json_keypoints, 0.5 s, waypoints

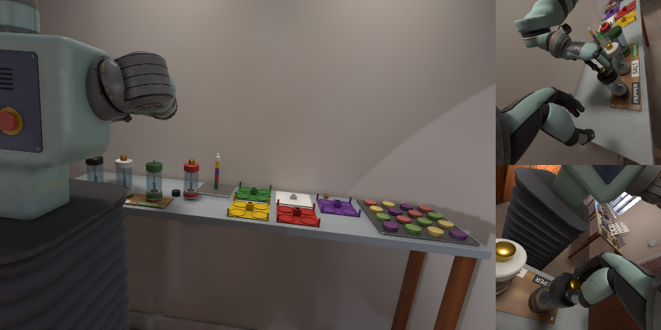R 379 117 1004, 0 -1 -100, -95 32 -1, 15, tips 13 25 104, 20 53 105, 5 53 105. L 369 263 1046, 0 0 -100, -77 64 0, 33, tips 13 -17 104, 20 -62 105, 6 -62 105. Base. Camera -521 -510 1244, 97 9 -24, 11 -99 8
{"right": {"points": [378.9, 118.2, 1124.1, 395.9, 111.7, 1004.2, 362.6, 123.0, 1004.0], "thumb": [12.7, 25.4, 104.0], "index": [19.9, 53.4, 104.7], "middle": [5.0, 52.9, 105.2]}, "left": {"points": [369.6, 263.1, 1166.2, 348.9, 279.7, 1046.2, 389.3, 246.1, 1046.1], "thumb": [13.1, -16.7, 104.5], "index": [20.0, -61.8, 105.5], "middle": [5.8, -61.9, 105.0]}, "base": [0.0, 0.0, 0.000]}

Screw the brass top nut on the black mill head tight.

{"right": {"points": [379.2, 116.9, 1123.3, 382.1, 106.1, 1003.4, 377.1, 125.6, 1003.3], "thumb": [13.7, 37.5, 100.3], "index": [18.9, 47.3, 103.2], "middle": [4.8, 47.6, 103.1]}, "left": {"points": [369.6, 261.7, 1166.5, 349.0, 278.3, 1046.6, 389.2, 244.9, 1046.5], "thumb": [13.2, -16.2, 104.5], "index": [20.3, -61.9, 105.5], "middle": [5.8, -62.5, 105.4]}, "base": [0.0, -0.2, 0.000]}
